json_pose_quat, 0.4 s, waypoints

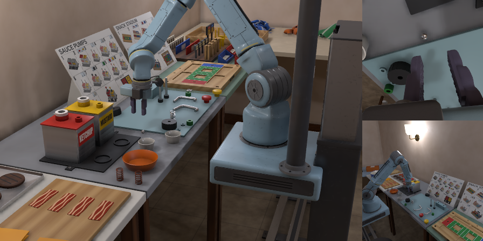R 492 2 80, 2 0 -100, 100 -9 2, 29. Base. Camera -178 1432 688, 32 -87 -38, -94 -34 -1
{"arm": {"position": [0.492, 0.002, 0.080], "rotation": [0.005, 0.737, 0.676, 0.009], "gripper": 0.029}, "base": [0.000, 0.000, 0.000]}

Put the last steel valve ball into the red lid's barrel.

{"arm": {"position": [0.489, -0.002, 0.007], "rotation": [0.007, 0.703, 0.711, 0.000]}}
